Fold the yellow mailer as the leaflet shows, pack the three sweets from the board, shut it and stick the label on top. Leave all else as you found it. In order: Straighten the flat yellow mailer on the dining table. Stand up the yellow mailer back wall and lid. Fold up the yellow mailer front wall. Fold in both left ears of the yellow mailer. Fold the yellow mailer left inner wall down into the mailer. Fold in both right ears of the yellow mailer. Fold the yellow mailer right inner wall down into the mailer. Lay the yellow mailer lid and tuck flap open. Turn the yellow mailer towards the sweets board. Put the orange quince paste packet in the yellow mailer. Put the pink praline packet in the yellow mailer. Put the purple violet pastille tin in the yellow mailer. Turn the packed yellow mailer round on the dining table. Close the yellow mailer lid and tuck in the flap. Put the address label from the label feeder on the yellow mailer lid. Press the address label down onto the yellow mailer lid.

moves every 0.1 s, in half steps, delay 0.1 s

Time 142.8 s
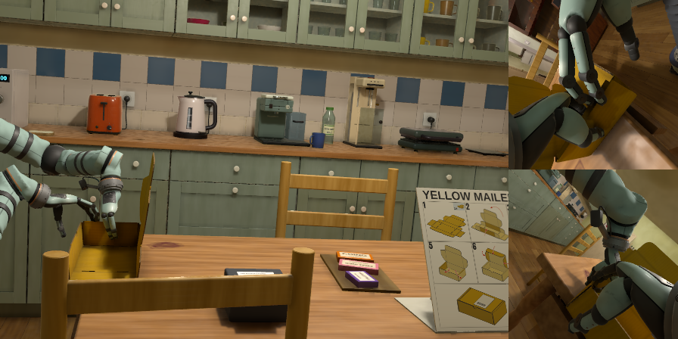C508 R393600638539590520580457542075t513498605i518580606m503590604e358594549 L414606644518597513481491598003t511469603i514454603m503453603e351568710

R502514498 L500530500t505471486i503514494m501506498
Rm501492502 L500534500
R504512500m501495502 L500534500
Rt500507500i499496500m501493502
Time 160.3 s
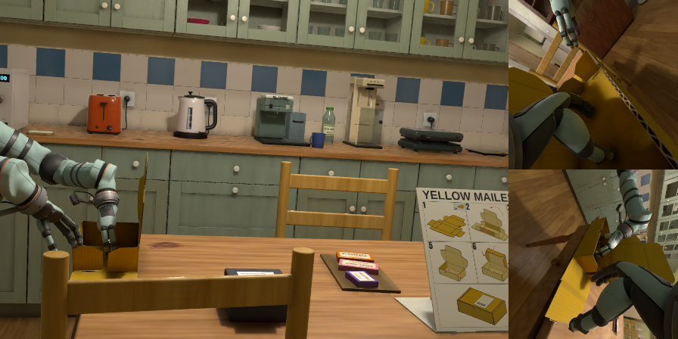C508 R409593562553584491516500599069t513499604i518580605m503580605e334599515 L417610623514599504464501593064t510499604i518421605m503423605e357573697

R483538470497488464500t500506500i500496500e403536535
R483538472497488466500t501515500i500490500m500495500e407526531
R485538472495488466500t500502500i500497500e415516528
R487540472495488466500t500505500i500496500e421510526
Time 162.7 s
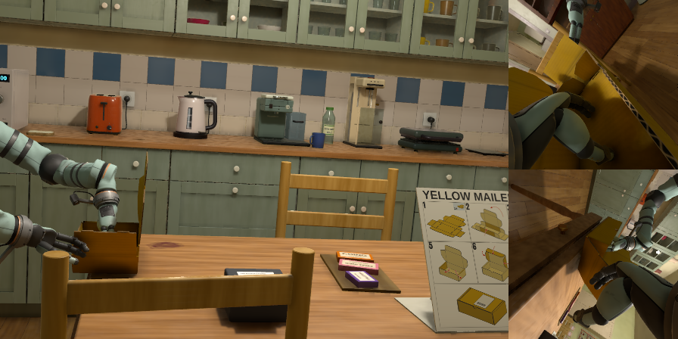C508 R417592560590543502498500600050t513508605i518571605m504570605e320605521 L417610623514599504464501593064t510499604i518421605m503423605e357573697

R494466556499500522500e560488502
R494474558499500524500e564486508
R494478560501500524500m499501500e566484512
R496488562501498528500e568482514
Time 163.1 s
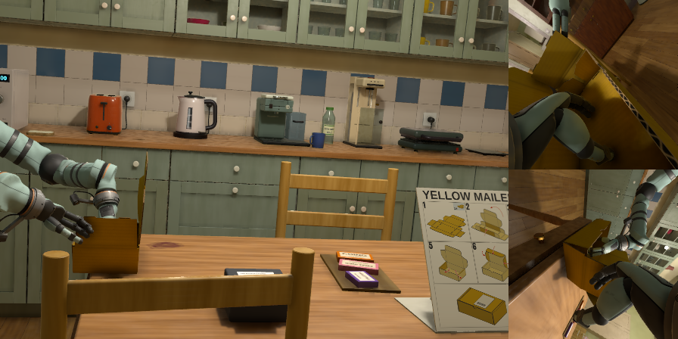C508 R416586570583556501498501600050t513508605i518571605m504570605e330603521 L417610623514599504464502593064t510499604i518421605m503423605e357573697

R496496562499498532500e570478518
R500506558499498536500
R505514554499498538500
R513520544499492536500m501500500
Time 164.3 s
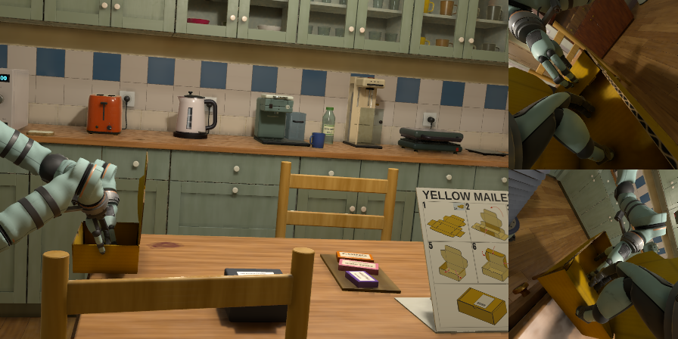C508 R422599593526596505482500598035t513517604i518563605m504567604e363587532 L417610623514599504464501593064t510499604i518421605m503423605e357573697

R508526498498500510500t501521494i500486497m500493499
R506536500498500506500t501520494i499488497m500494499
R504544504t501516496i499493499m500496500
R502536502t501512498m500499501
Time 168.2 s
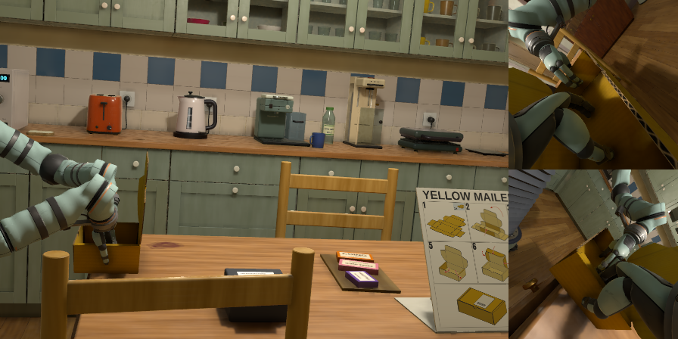C508 R424605590517598509481495598006t513531602i515549604m504551603e364586532 L418610623514599504464501593064t510498604i517421605m503423605e357573697

R500494504t504523489i501484493m500495499
R498494506498500498500t503521491i502485494m499496500
R498496506t502515494i500490496m500498500
R498498508498500500500t500505498i497497498m500500499
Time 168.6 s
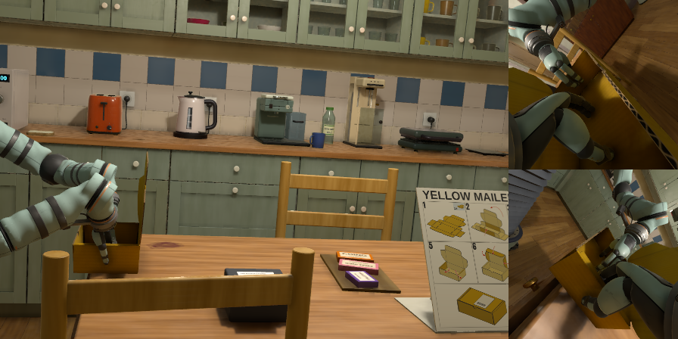C508 R424605590518598508481496598004t514531603i520547604m504548603e364586532 L418610623514599504464501593064t510499604i517421605m503423605e357573697

R496498508t499502499i496500499
R496500508496498500500t499502499i498501500m500501499
R498502508
R498502508498500500500t500504498i499501500m500502500
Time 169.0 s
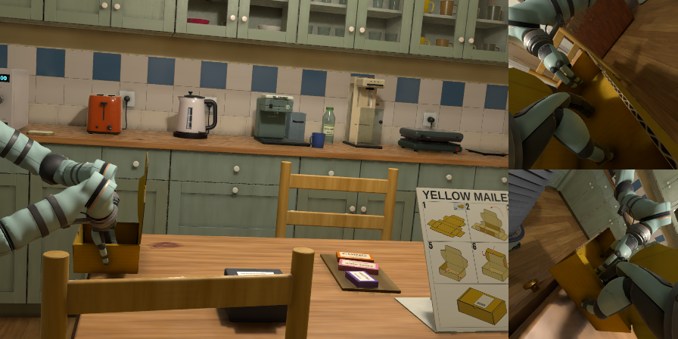C508 R424605591519598506480498598009t512527604i516547604m504549602e364586532 L418610623514599504464501593064t510499604i517421605m503423605e357573697

R498502508t500502499i499504500m500504501
R498504510498500500500t501494500i500511501m500510502e500504512
R498506510t501498500i500507501m500506502e498506512
R500518506498500500500t501494500i501509501m500508502e496508510
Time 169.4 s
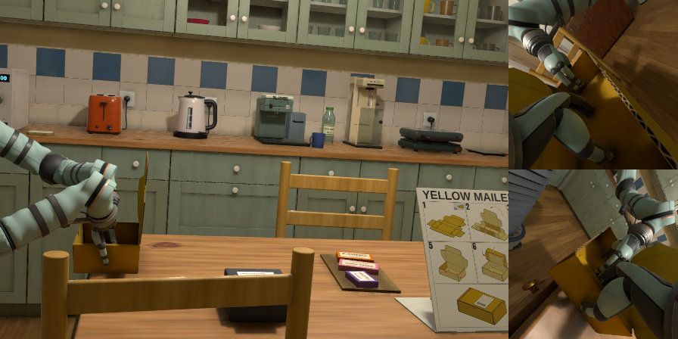C508 R423606592519598505480499598021t512521604i515554604m504555603e364586533 L417610623514599504464501593064t510499604i517421605m503423605e357573697

R500524502t501498500i501503500m500502501
R500516500i502503501
R502506498t500502501i502498501m499498501
R504500496t500505500i501499500m499500500
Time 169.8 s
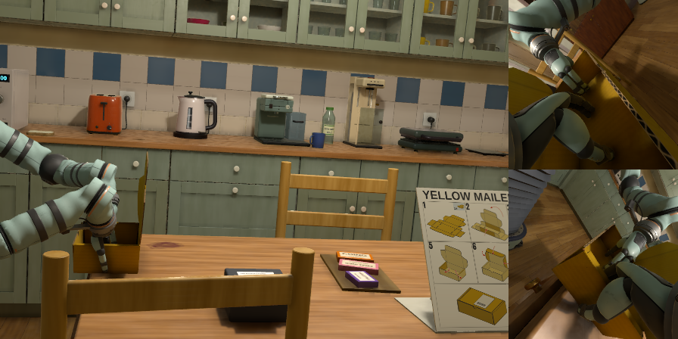C508 R423610592519598504480500598028t513518604i517559605m504559605e363588535 L417610623514599504464501593064t510499604i517421605m503423605e357573697

R504498496t501514497i500493498m500497499
R502500496t502523493i500486496m500493498
R502500496t502521493i500487496
R502498496t502522491i500488496m500494498
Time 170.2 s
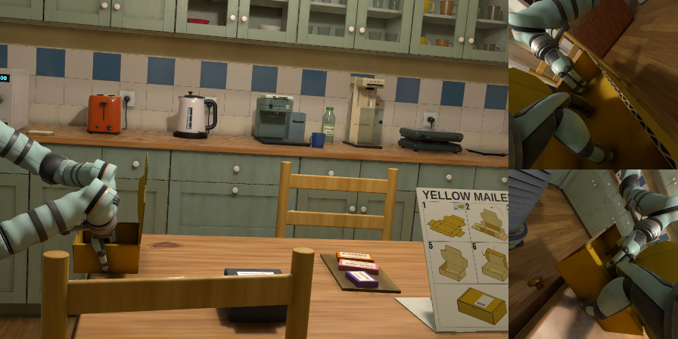C508 R424610591519598504480500598011t513528603i517549603m503554604e363588534 L417610623514599504464501593064t510499604i517421605m503423605e357573697

R502496500t503522490i500491496m500495498
R502496502t503520491
R502494500t502521491i499487495m500495499
R500488500504500502500t502517494i499490497m500496500
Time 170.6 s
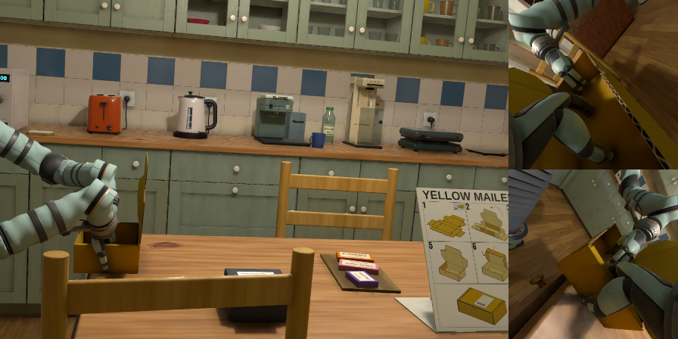C508 R424610590519598504480500598005t514532602i518549603m503550602e363588534 L418610623514599504464501593064t510499604i517421605m503423605e357573697

R500482502508500502500t501517493i499488495
R502480502t501516493i500488495
R500482502504500500500t502521490i499484493m501492497
Rt502524488i499482492m501491496
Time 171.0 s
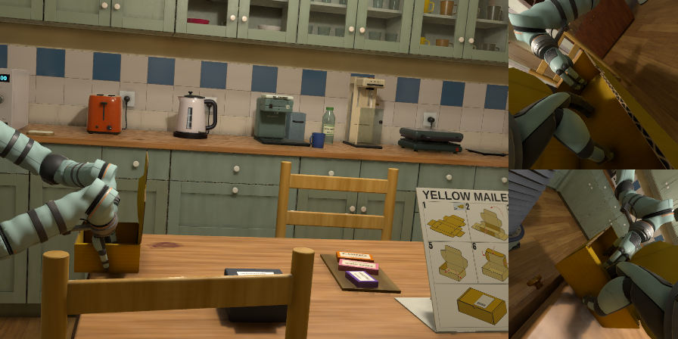C508 R424608590518598508480496598005t513532603i518549604m503550604e363587533 L418610623514599503464502593064t510499604i517421605m503423605e357573698

R500490502502500500500t503525488i499481492
R500490502t503526487m500491496
Ri499481491
Rt502527486
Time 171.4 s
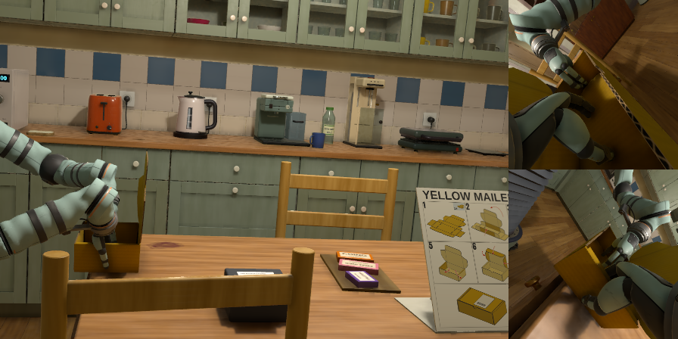C508 R424608590518598509480495598004t514532603i520548605m504549604e363587533 L418610623514599503464502593064t510499604i517421605m503423605e356573698

hold
hold
R500500502492500500500
R500510502484500498500 L498520506t502497501i501505501m500502500
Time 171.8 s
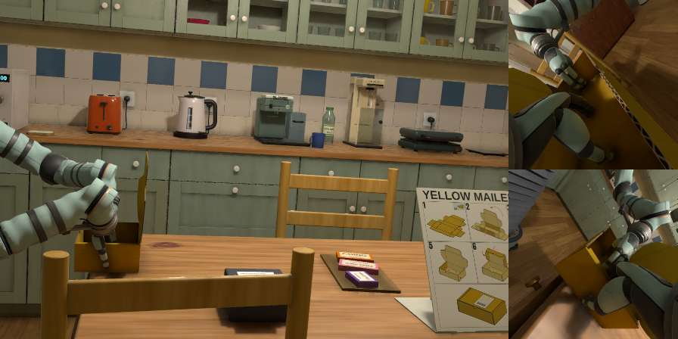C508 R424608590518598508480495598004t513532603i517548605m503549604e363587533 L418610623514599503464502593064t510499604i517421605m503423605e356573698

R500514504482500496500 L500488506t503493501i501508501m500504500
R498518502482500498500 L500452506500502500500t503489501i501512501m500506500
R498518500488500500500 L498430510500504498500t502480499i500516499m500509499
Ri500483492 L494432518502506498500t501478497i499516498m500510499
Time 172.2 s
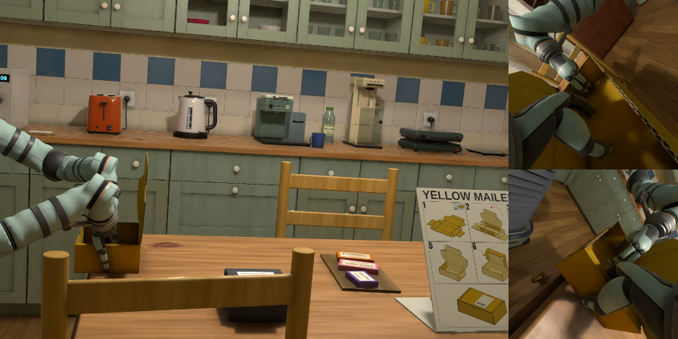C508 R424609590521598496480508598003t513531603i517547604m503547603e364586533 L418604624514599504464501593049t513491605i518430606m503428605e358571699

L493438522502508498500t500501500i500499500m500501500
L493448526502510498500i500494501m500499501
L491466534502510498500e493488524
L491482542502510498500t500503500i501500500m500503500
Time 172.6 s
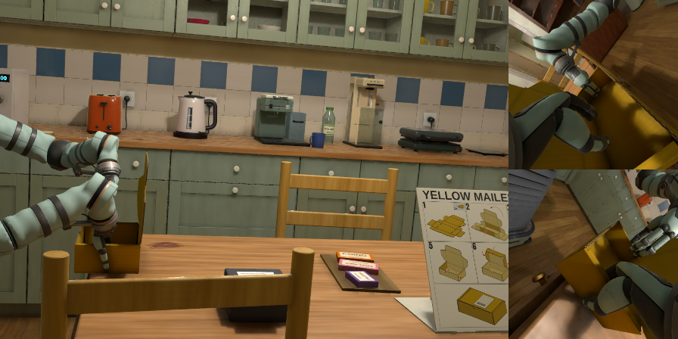C508 R424609590521598496480508598003t513531603i517547604m503547603e365586534 L416592630516599505471500596040t513486605i518434605m503432605e359563704

L491494546502510500500i500502500
L491498548500510500500t500497500i500503500
L491502544500508498500t500496500m500501500
L493508536500506500500t500488498i500507499m500503499
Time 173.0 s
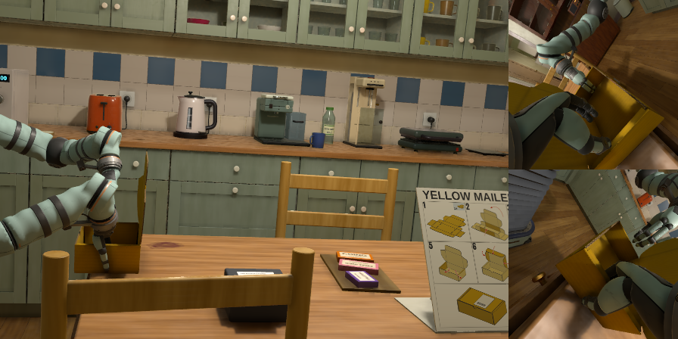C508 R424609590521598496480508598003t513531603i517547604m503547603e365586533 L414590640518598504478500598038t513486605i518435605m503435605e355562711

L497524524502504500500t500497500i500504500m500504500
L498540510502502500500t500493499i500506499
L498548502t500502501i500501501m500501501
L500550500t500498500i500504500m500505500
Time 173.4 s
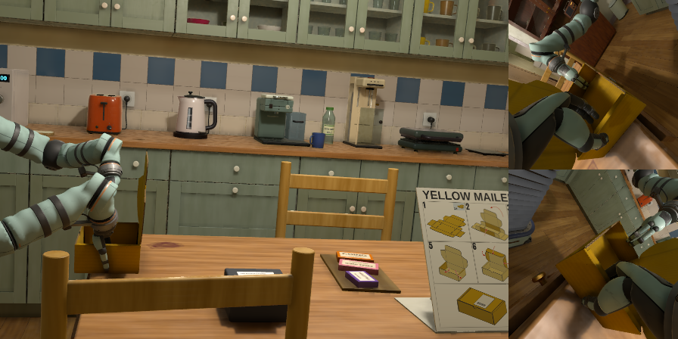C508 R424609590521598496480508598003t513531603i517547604m503547603e365586533 L413597644518598504480500598026t513479604i518441605m503439605e351565714

L500544500t500498500
L500536500t500496500i500506500m500505500
L500532498i500504500m500505500
L502526498t500497500i500505500m500505500
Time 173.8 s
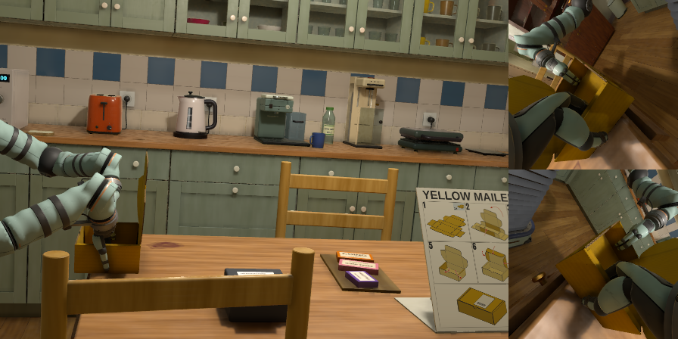C508 R424609590521598496480508598003t513531603i517547604m503547603e365586533 L413607644518598504480499598020t513477604i518445605m503443605e348570713

L500516500t500497500m500505500
Lt500497500m500504500
L500500500i500503499m500501499
Lt501489496i500508497m500503498
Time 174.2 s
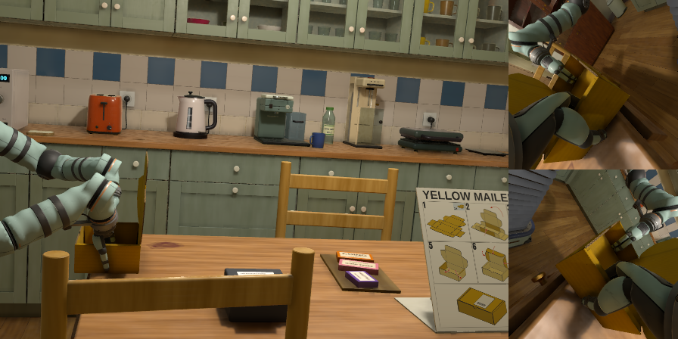C508 R424609590521598496480508598003t513531603i517547604m503547603e365586533 L413610644518598504480499598012t513473604i518449605m503449605e347572712

Lt502481492i499514494m500506497
Lt502482493i499513495
Lt501483493i499514494m501506498
hold
Lt501484493i499513495
Lt501487495i499511496m500504499
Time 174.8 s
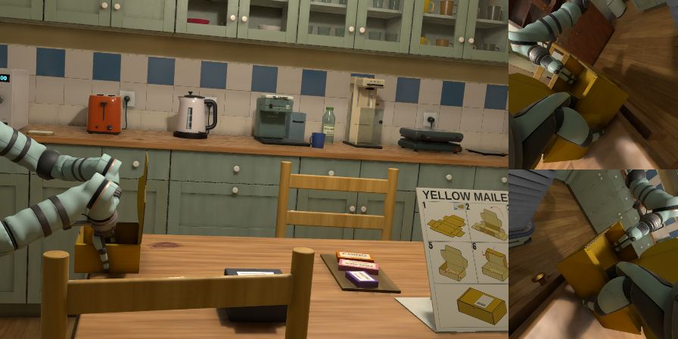C508 R424609590521598496480508598003t513531603i517547604m503547603e365586533 L413610644518598504480499598004t513468603i517452604m504451604e347572712

L500496498t501489496i500510497m500503499
L498496498t501491497i500508497
Lt500494498i500506498m500502499
Lt500496499i500504499m500501500
L500498500t500498499i500503499m499500500
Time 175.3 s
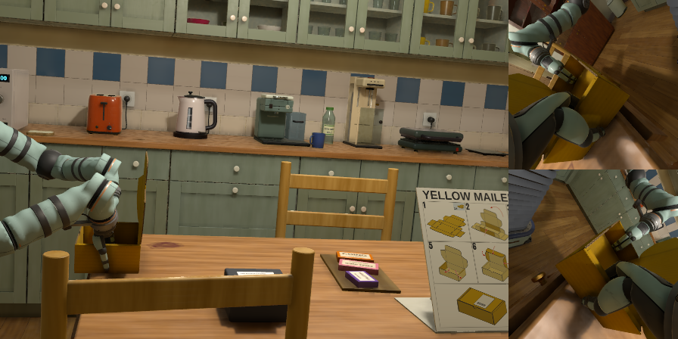C508 R424609590521598496480508598003t513531603i517547604m503547603e365586533 L413610644518598504480499598006t513470604i518452605m504451605e347572712

Lt500499500
R500512498t503522490i500488495m500495499 Lt500501500i500502499m500499500
R500502498t502518492i500491496m500497499 Lt500499500
R498498498t501509497i500495498m500498499 Lm501500500
R498500498t499500500i499499500m500499499 Lt500495499i499504499m500501500
Rt499499500i499500500m500500499 Lt500494498m500502499
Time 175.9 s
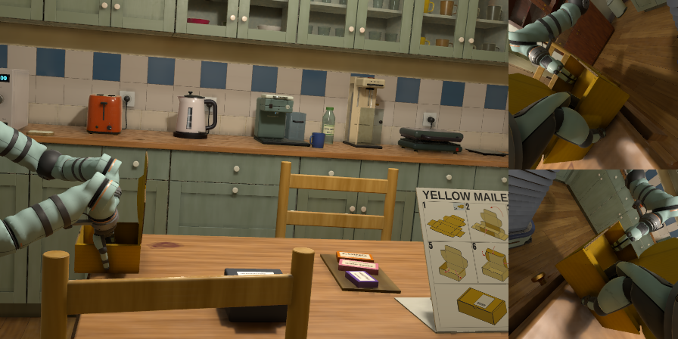C508 R425609590520598495480509598005t514531604i517548604m503548604e365586533 L413610644518598504480499598008t513471604i518452605m504450605e347572712

Rt500499500i500501500m500501500 Li500505498m500502499
Rt500499500i500502500m500502500
Rt500498500i500502500m500503500 Lt500497499i500505499m500502500
Ri500502500 Lt501496499
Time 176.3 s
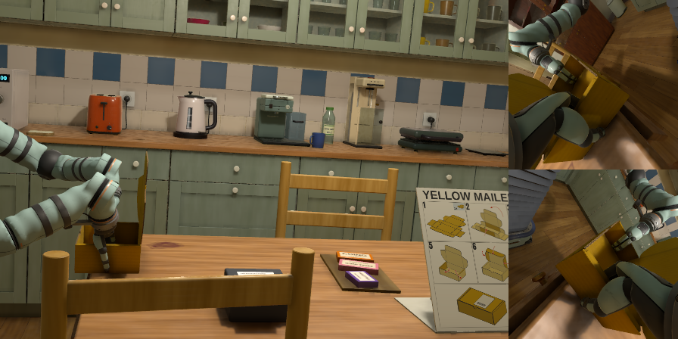C508 R425609590520598495480509598009t513528604i517550605m503550603e365586533 L413610644518598504480499598006t513470603i518452605m504451604e347572713

Lt501495499i499506499
Ri500501499m500499500 Lt500496499i500505498
Lt500498500i500503499m500500499
R500490498506500500500 Lt500499500i500502499m500499500
R500476498514498502500 Li500501500
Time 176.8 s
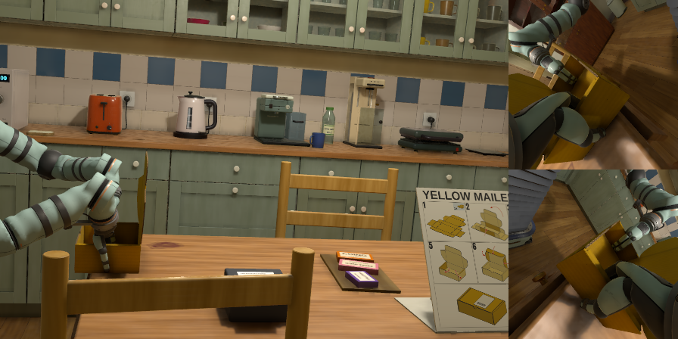C508 R424609590520598495480509598012t513527604i517552604m503551603e365586533 L413610644518598504480499598007t513471604i518452605m504451605e347572713

R500476498514496502500i500499500 Lt500500499
R500486498m501498499 Lt500501500
R500494498502500500500i500498500
R498496500
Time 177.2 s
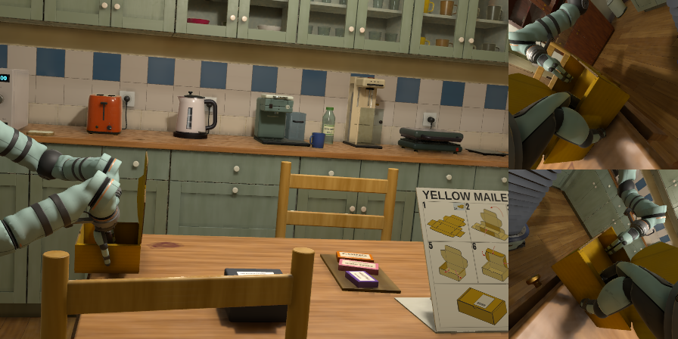C508 R425605590519598503478501598012t513527604i517552604m503551604e365585532 L413610644518598504480499598008t513472604i518452606m503451605e347572713

Ri500498500
Li500501499
hold
Rm499498499
Lt500499500i499498500m500499500
R496496498
R494494496
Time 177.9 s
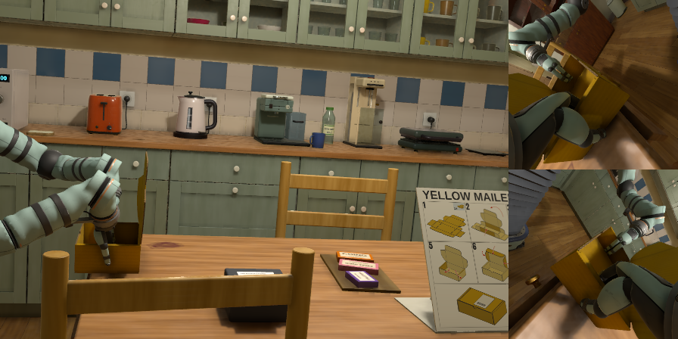C508 R425605590519598504479501598011t513527604i517550604m503550603e365585532 L413610644518598504480499598009t513472604i518450605m503450605e347572712

R496496498i500499500m500499500
hold
R498496500 Lm500501500
Ri500499500
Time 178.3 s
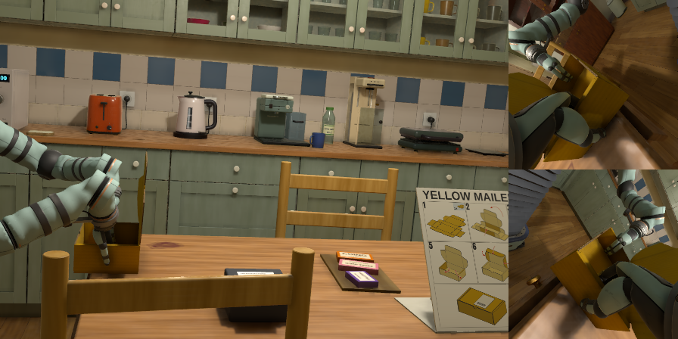C508 R424605590519598504479500598011t513527604i517550604m503550603e365585532 L413610644518598504480499598010t513471604i517449605m503449605e347572712

Rm501499500 Li501501500
hold
Lm500501500
hold
Rt500499501i501502501m500503502 L498496500t499502500i500499500m500499500
Rm500502502
Rt500501501i501500501m500503502 L498494498t500503500i500498500m500498500
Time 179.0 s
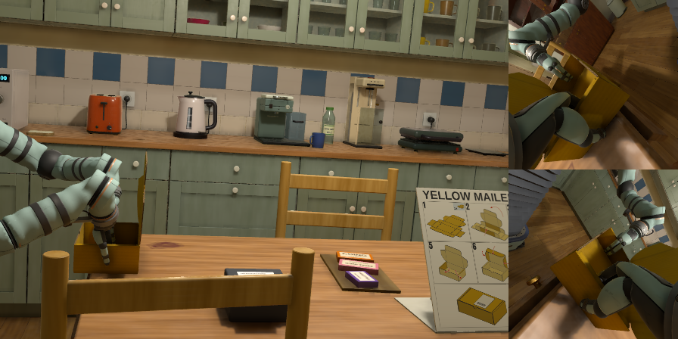C508 R424605590519598504479501598012t513526604i517551605m504551605e365585531 L413610644518598504480499598011t513472604i518449605m503449605e347572712

Rt500504499i500498500m500499500 L498492498i500498500m500498500
R496496498500502500500t501511497i500493498m500496499 L498490498498500500500t500502500m500498500
Rt500504500i500497500m500496500 L498478498t500504500i500496500m500496500
Rt501510497i500493498m500497499 L498460500t500502500i500498500m500498500
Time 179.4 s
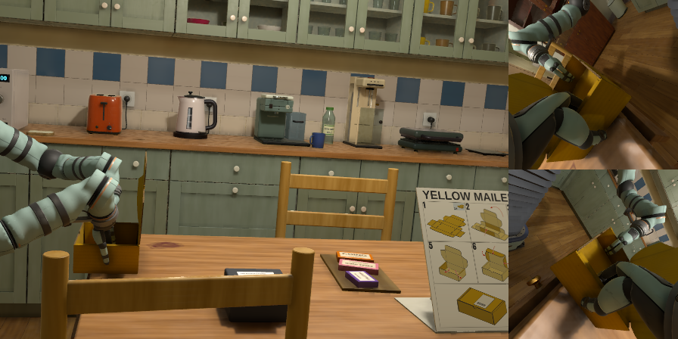C508 R424605590519598503479501598007t513530604i518550605m504550605e365585531 L413608644518598504480500598016t513475604i518447605m503447605e348572713

Rt502520491i499486494m500494497 L498452500t500505500i500495500m500495500
R496498498t504530484i499480490m500491495 L498452500t500502500i500498500m500498500
R496506498502502500500t503528485 L498452500t500506500i499494500m500494500
R498514500i499480490m500491495 L498450500t500502500i499498500m500498500
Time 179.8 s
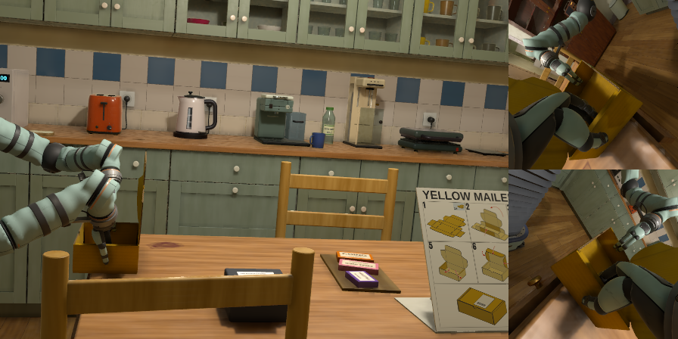C508 R424605589519598504480500598004t513532604i516548605m503549605e365585531 L413598644518598504480500598024t513479604i518443605m503442605e349567714

Rm501491496 L498452498500498500500t500507500i500494500m500494500
R500512500 L500454498498498500500t500502500i500499500m500499500
L500458496490492502500t500507500i500494500m500494500
L498458494482486502500t500501500i500499500m500499500
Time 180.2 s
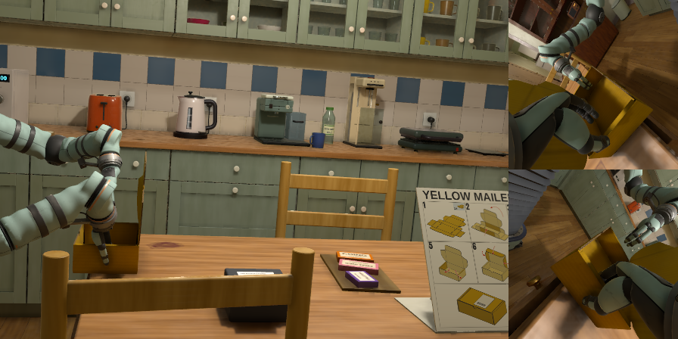C508 R424606590519598505480499598003t512532603i518548605m504549604e364586531 L413588644519598502478502598033t512484604i518438606m503438605e352561715

L496460494476484501500t500506500i500493500m500493500
L496462494474484501500t500501500i500499500m500499500
L498460494476484501500t500506500i500494500m500494500
L496460492476482503500t500502500i500499500m500499500
